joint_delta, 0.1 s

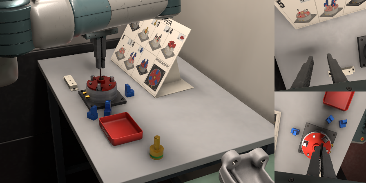R joints 89 0 -100 94 -92 80 7, 506 130 157, -1 0 -100, -100 3 1, 4. L joints 67 52 -67 93 76 -94 -158, 629 379 147, 0 0 -100, -27 -96 0, 39. Torso joints 838. Base. Camera -148 -961 735, 53 70 -48, 80 -60 1

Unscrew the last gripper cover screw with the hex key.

R500507500503494498817496 L501500500501501499500500 T499 B500500500
